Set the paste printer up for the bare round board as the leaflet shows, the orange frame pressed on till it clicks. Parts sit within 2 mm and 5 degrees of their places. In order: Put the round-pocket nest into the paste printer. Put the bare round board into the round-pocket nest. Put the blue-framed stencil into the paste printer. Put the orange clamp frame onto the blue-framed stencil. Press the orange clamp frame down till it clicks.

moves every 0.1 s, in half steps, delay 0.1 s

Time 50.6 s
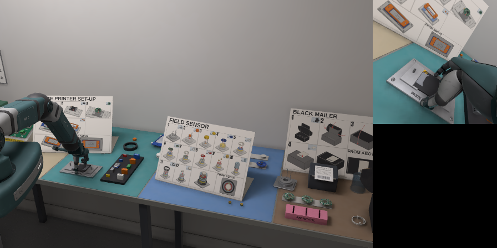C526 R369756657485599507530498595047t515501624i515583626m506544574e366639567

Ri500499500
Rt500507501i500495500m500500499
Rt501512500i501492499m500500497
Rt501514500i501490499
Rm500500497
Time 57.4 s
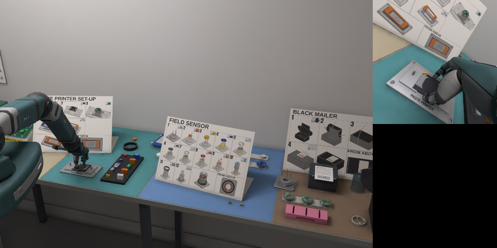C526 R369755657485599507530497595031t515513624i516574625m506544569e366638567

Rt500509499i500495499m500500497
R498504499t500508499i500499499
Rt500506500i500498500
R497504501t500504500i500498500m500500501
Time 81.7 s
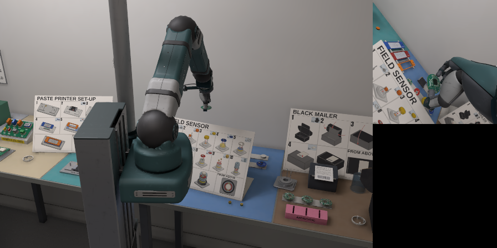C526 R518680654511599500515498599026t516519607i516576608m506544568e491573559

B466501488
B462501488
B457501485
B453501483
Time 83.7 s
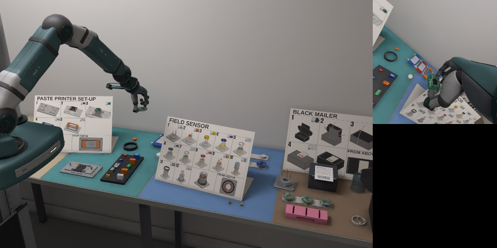C526 R442680653510599496548498588026t516519607i516576608m506544568e382573574

B427502471
B428502472
B428502473
B430502474
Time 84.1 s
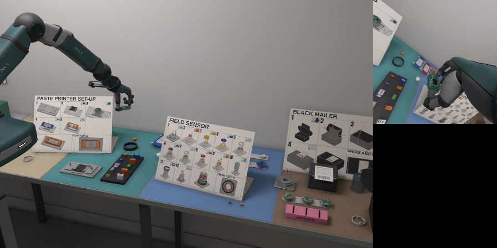C526 R424680657510599495555498583026t516519607i516576608m506544568e358573584

B432502474
B434502475
B437502477
B440502478
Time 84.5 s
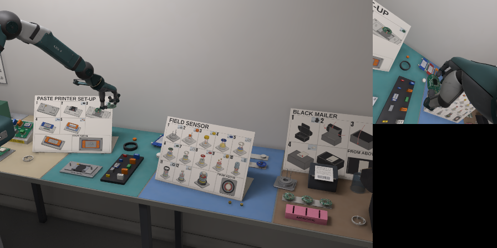C526 R410680661510599494561498579026t516519607i516576608m506544568e341573591

B442501479
B445501481
B449501481
R499500502 B453501482
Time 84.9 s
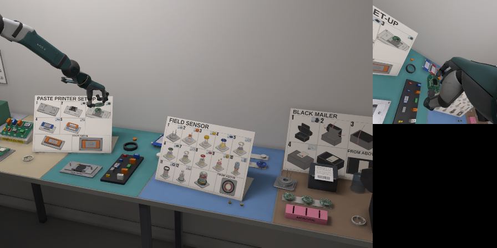C526 R394680667509599494567498574026t516519607i516576608m506544568e318573604

B456501485
B460501486
B464501488
B468500490
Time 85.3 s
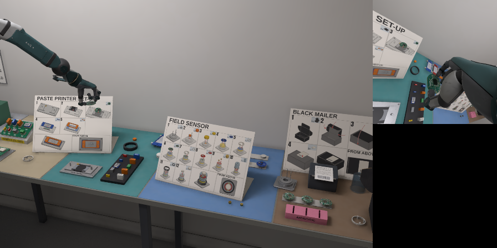C526 R384680672509599493571498571026t516519607i516576608m506544568e306573612

B473500492
B477500492
B482500493
B487500495
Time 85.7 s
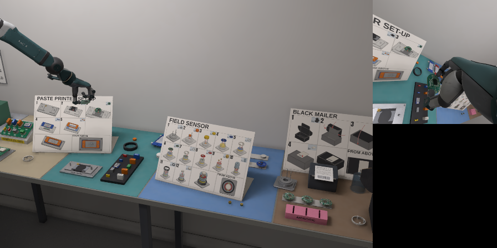C526 R378681675509599493573498569026t516519607i516576608m506544568e298573617

B491500496
B495500496
hold
hold
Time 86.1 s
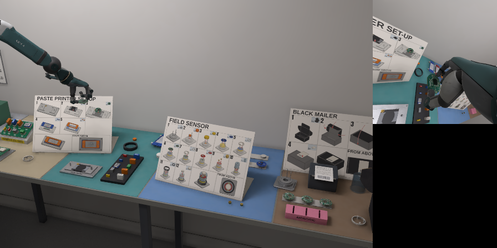C526 R376681677509599493573498568026t516519607i516576608m506544568e296573618

hold
hold
hold
R492510477500502500500
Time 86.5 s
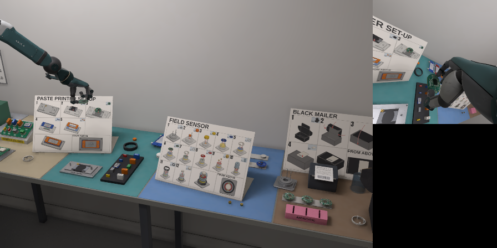C526 R376681676509599493573498568026t516519607i516576608m506544568e297573618

R486524454500506500500
R482548445502508501500
R483572448501508498500
R485588456500506500500
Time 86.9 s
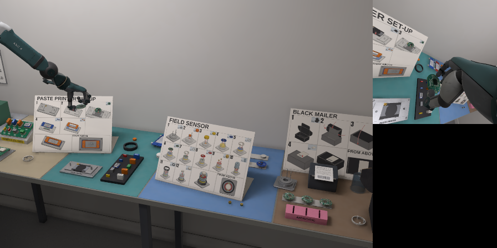C526 R373688667508599493576498565026t516519607i516576608m506544568e299573616

R487596466500504500500
R489598474
R492598477500502500500
R493598483
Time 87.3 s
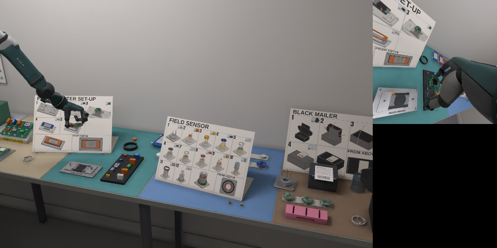C526 R370707661508599493578498563026t516519607i516576608m506544568e304581618

R494598486500502500500
R495598488
R494600490501502498500
R497596494
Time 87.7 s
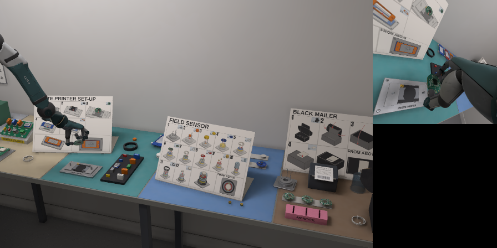C526 R369731657508599493579498562026t516519607i516576608m506544568e313601622

R498588495
R499574497
R498562499
R498546499
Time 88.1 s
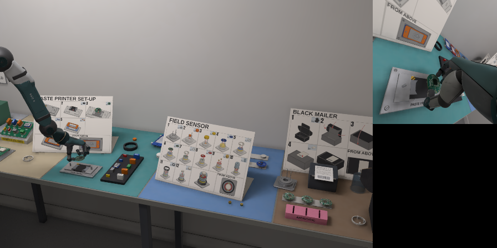C526 R369748657508599493579498561026t516519607i516576608m506544568e316614623

R498534499
R500520500
R500512500
hold
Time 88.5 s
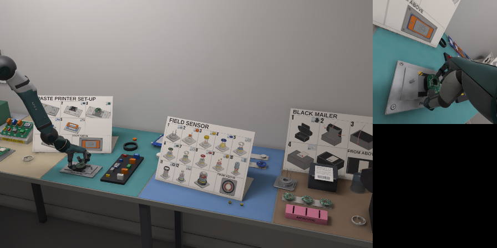C526 R369756657509599493579497561026t516519607i516576608m506544568e316622624

hold
hold
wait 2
R500506500
R500512500
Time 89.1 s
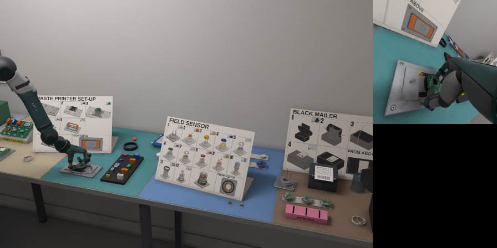C526 R369757657509599493579497561026t516519607i516576608m506544568e316622624

R500512500
R500506500
R500504500
R500504500
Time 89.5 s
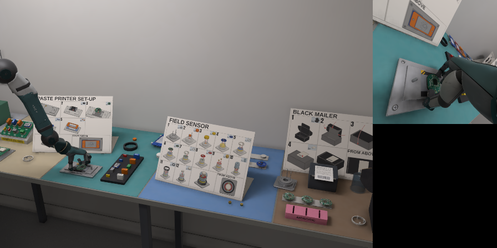C526 R369759657509599493579497561026t516519607i516576608m506544568e317624624

hold
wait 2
R498502499
hold
hold
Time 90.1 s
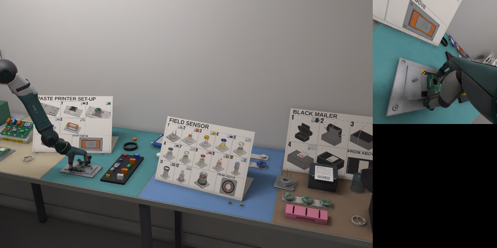C526 R369759657509599493579497561026t516519606i516577608m506544568e317625624

R498502499
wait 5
R500500500
hold
hold
hold
hold
Rt500501500i501497499
Rt499500500i500499500
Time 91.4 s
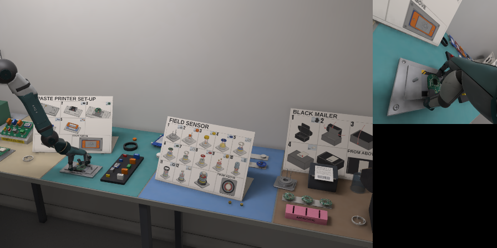C526 R368759657509599493579497561026t516519606i516577608m506544568e316624624

Rt499498500i499502500
Rt499495503i499505504
Rt499494505i499507506m500500502
Rt499493506i499504505m500500504
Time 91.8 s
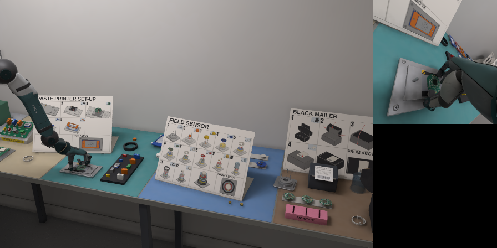C526 R369759657509599494579497561030t515517607i516579610m506544568e316624624

R499504497t500495504i500504503m500500504
Rt499495503i500504502m500500504
R499506497t499495503i500503502
R499502497
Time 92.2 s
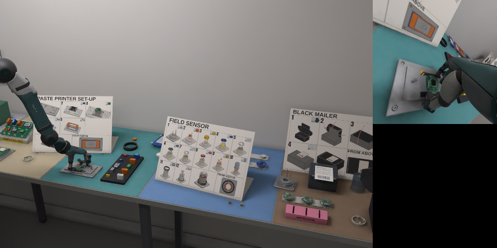C526 R369758657509599494579497561035t515513611i515583614m506544573e316623624

R499502497t499495503
Ri500499499
Rt500495501i500498499
hold
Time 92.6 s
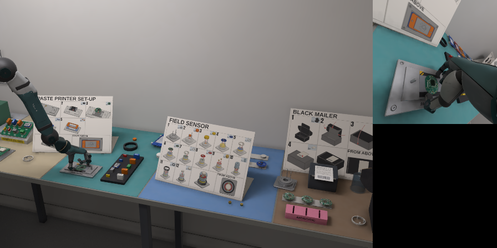C526 R369757657508599493579497561037t514511614i515583614m506544574e317623624

Rt501496500i500499499
hold
R497504501t502497500
R497494501
R498478499
R500452500t502499500
